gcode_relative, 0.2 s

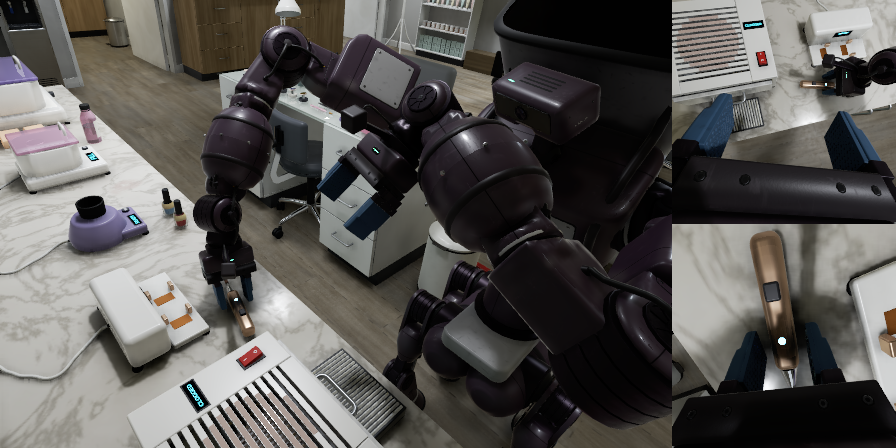R 684 -323 23, 9 34 -94, 97 -24 0, 42. L 603 -116 308, 65 -25 -72, -35 -94 0, 94. Camera 949 224 612, -58 -59 -57, -74 67 5

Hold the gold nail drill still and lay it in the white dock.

T1 G91 G1 X-0.1 Y0.0 Z0.1 A0.0 B0.0 C0.0 S2.0
